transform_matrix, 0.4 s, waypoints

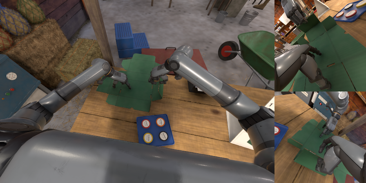R 500 -56 117, -2 -17 -98, 12 98 -17, 8, tips 17 28 108, 25 61 109, 6 44 75, -13 40 66. L 508 173 16, 0 -2 -100, -17 98 -2, 68, tips 17 13 121, 28 -99 125, 6 -44 75, -13 -40 67. Base. Head 9 59. Camera 114 9 635, 51 8 -86, 15 -99 0
right matrix: -0.992 0.122 -0.017 0.500 0.123 0.977 -0.172 -0.056 -0.005 -0.173 -0.985 0.117; gripper: 0.008; thumb: 0.017 0.028 0.108; index: 0.025 0.061 0.109; middle: 0.006 0.044 0.075; ring: -0.013 0.040 0.066
left matrix: -0.985 -0.173 0.004 0.508 -0.173 0.985 -0.025 0.173 0.001 -0.025 -1.000 0.016; gripper: 0.068; thumb: 0.017 0.013 0.121; index: 0.028 -0.099 0.125; middle: 0.006 -0.044 0.075; ring: -0.013 -0.040 0.067
base: 0.000 0.000 0.000
head: 0.153 1.030

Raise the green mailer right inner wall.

right matrix: -0.992 0.123 -0.008 0.501 0.123 0.990 -0.069 -0.079 -0.001 -0.070 -0.998 0.108; gripper: 0.016; thumb: 0.017 0.022 0.108; index: 0.025 0.066 0.109; middle: 0.006 0.044 0.074; ring: -0.013 0.041 0.066
left matrix: -0.985 -0.172 -0.004 0.508 -0.172 0.985 -0.022 0.176 0.008 -0.021 -1.000 0.025; gripper: 0.050; thumb: 0.018 0.002 0.124; index: 0.027 -0.085 0.128; middle: 0.006 -0.043 0.075
